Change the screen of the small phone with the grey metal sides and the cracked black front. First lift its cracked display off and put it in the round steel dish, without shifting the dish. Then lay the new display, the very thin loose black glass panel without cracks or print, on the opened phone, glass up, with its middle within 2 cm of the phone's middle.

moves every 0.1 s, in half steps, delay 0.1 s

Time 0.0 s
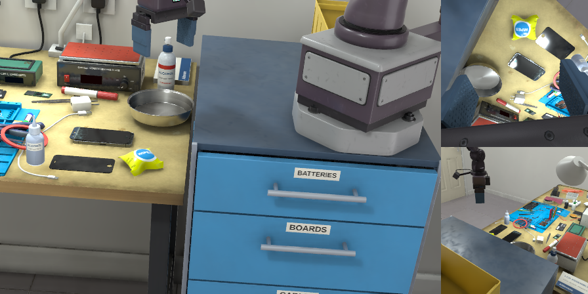C527 R481614573500600500429500430094e526505569

hold
R494512505500496500500
R487528515500488500497
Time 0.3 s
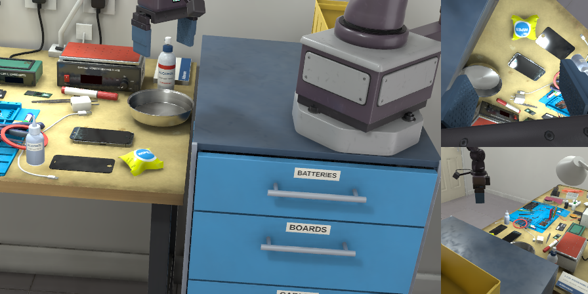C527 R481614573500600500429500430094e526505569

R478548527500480500500
R470566535500472500497
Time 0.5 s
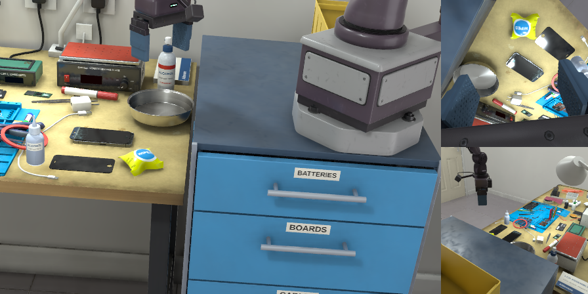C527 R479618575500600500433500426091e523507570

R465576538500468500500
R464578540500468500500
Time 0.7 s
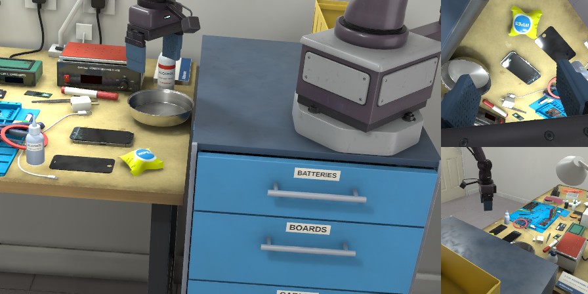C527 R476626579500600500442500419088e518512573

R462578541501466502500
R462578541501466502495
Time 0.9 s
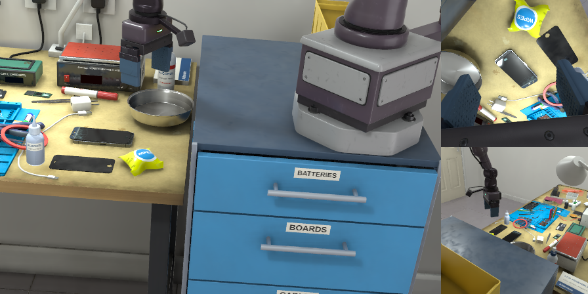C527 R472634584501600500452500412088e513520577

R464578540500466500500
R464580540500468500500
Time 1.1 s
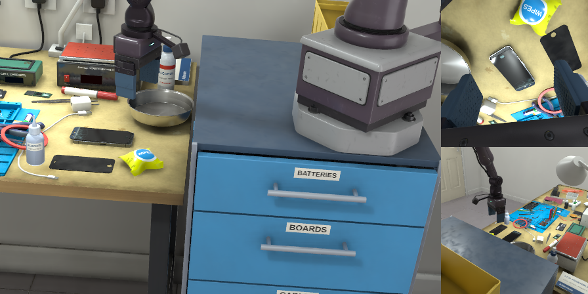C527 R468643588500600500463500407083e508528582

R462578541501468502500
R464576540501468502497
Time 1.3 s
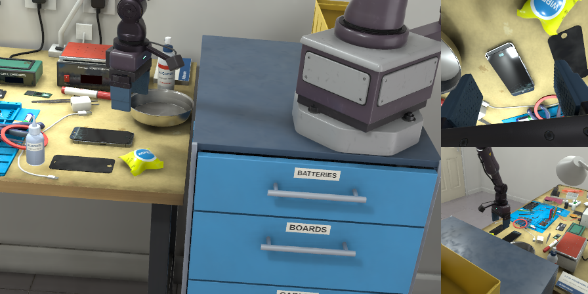C527 R464651592501600500475500403083e505538586

R469568536498470501500
R476554528500476500500
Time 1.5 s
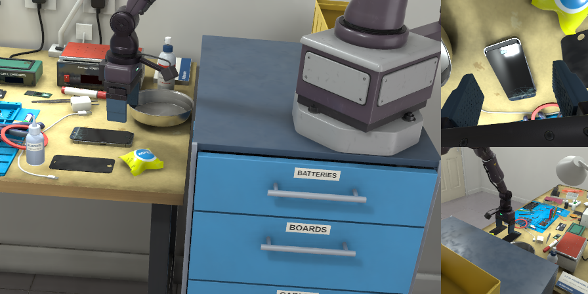C527 R460659596500600500487500401080e504547589

R484532517501486502500
R493512508
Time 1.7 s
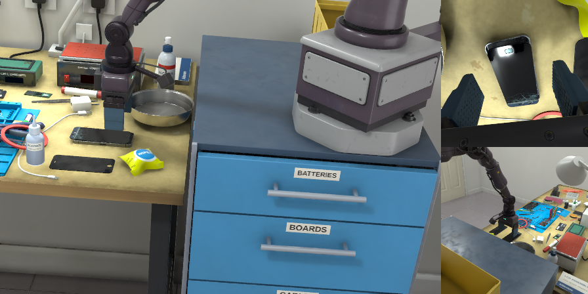C527 R458665599501600500495500400080e503555592

hold
hold
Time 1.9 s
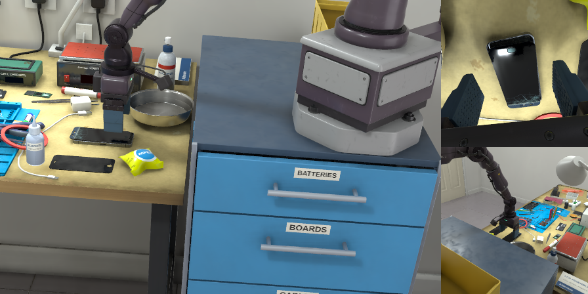C527 R457665600500600500496500400080e503558592

hold
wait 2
R480510501500500500495
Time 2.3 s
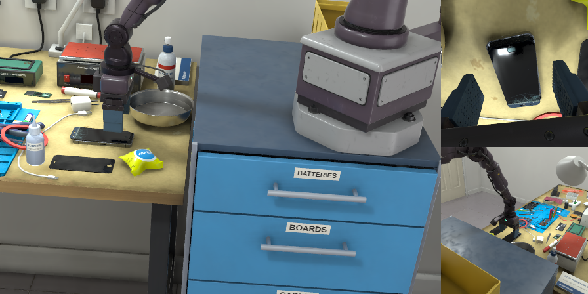C527 R457665600500600500495500400080e503557592

R461522502500500500490
R458532501
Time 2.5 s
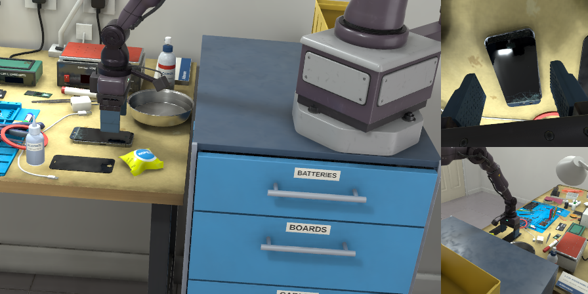C527 R454667600500600500495500400070e503559592

R467538501
R482534500
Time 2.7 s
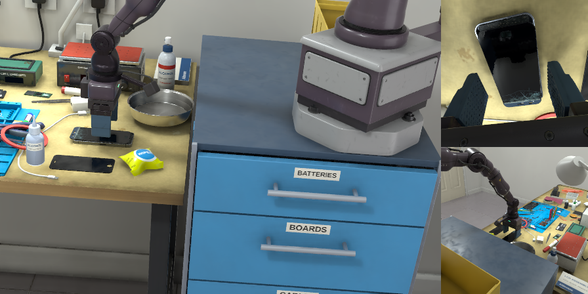C527 R450670600500600500495500400070e502566591

R493522499
R498510501
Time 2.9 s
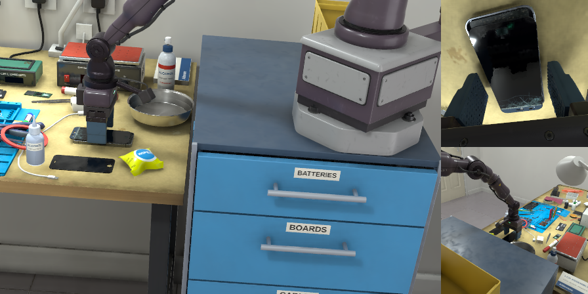C527 R449674600500600500495500400070e503573590

R500504500
hold
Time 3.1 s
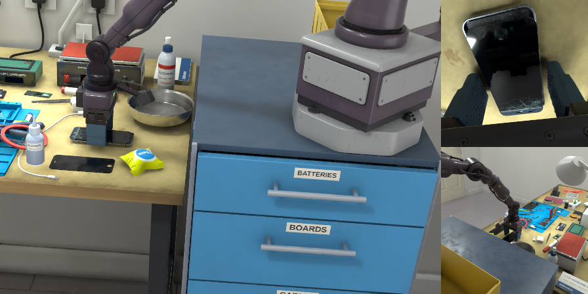C527 R449675600500600500495500400070e503575589

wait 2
R500500500500500500486
hold
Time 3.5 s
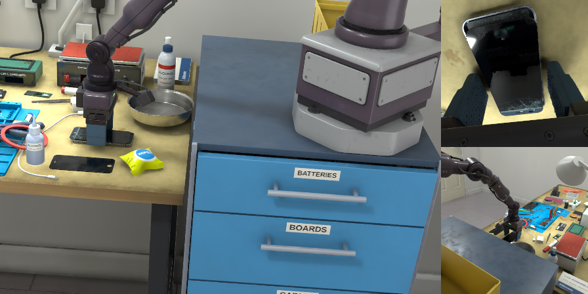C527 R449675600500600500495500400070e503575589

hold
hold
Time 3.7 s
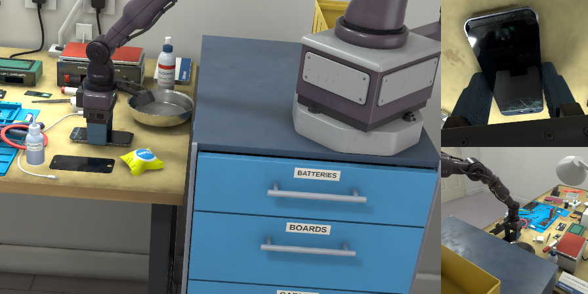C527 R449675600500600500495500400059e503575589

hold
R500500500500500500497
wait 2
R500496500
R500492500
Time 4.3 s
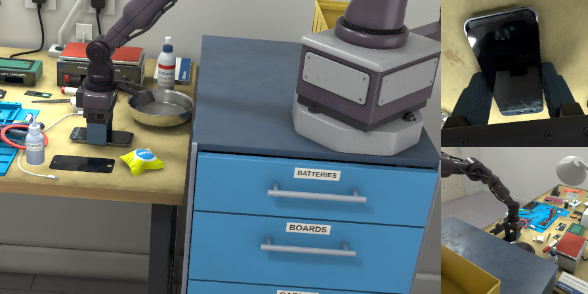C527 R449675600500600500495500400058e503575589

R498488501
R500486500
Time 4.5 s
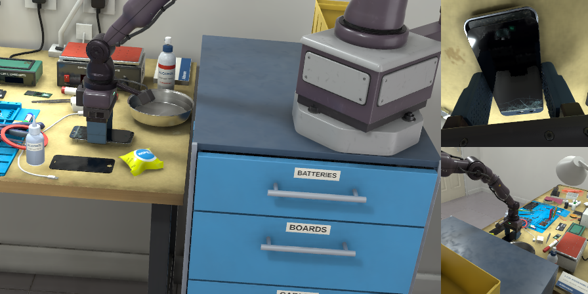C527 R449674600500600500495500400058e503574589

hold
hold
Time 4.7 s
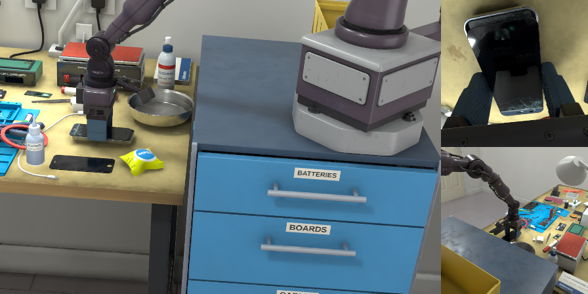C527 R449672600500600500495500400058e502572590

hold
R500506500
R500512500
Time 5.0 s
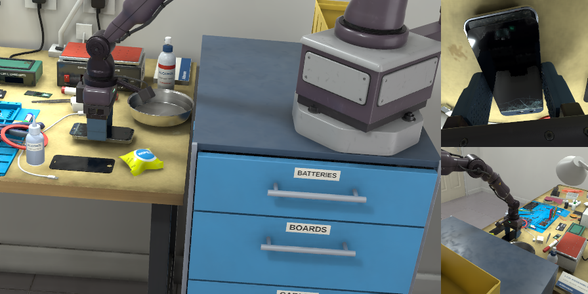C527 R449672600500600500495500400058e502572590

R500512500
R500508500
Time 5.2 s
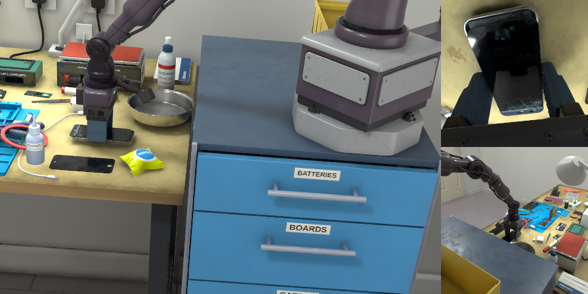C527 R449673600500600500495500400058e503573589

hold
R498500501500498500508
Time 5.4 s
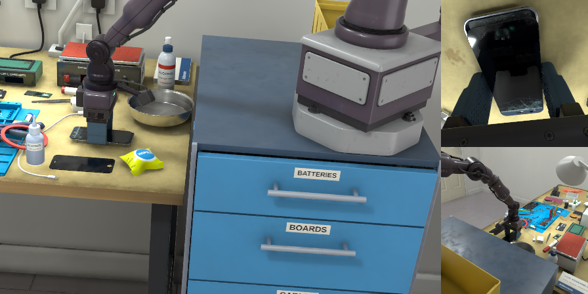C527 R449675600500600500495500400058e503574589

hold
R500500500500500500500
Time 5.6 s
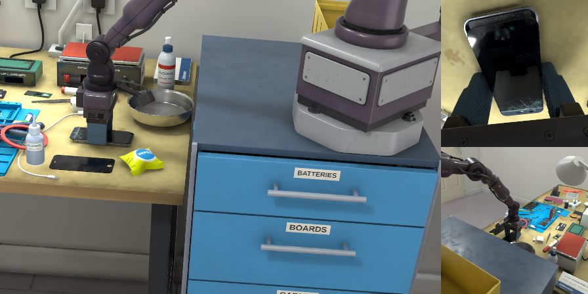C527 R449675600500600500496500400058e503575589

hold
hold
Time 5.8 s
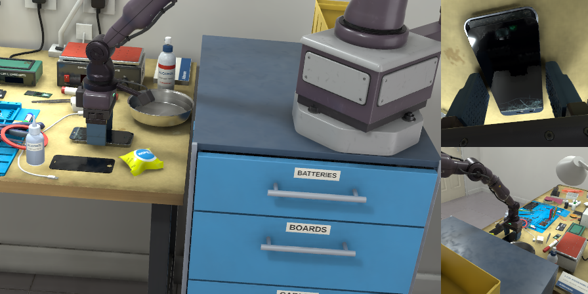C527 R449675600500600500496500400066e503575589

hold
R500498500
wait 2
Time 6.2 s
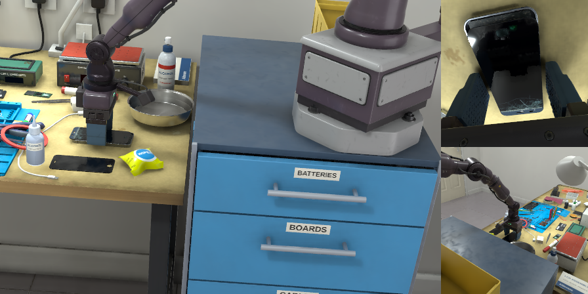C527 R449674600500600500496500400066e503575589

R500500500500500500490
hold
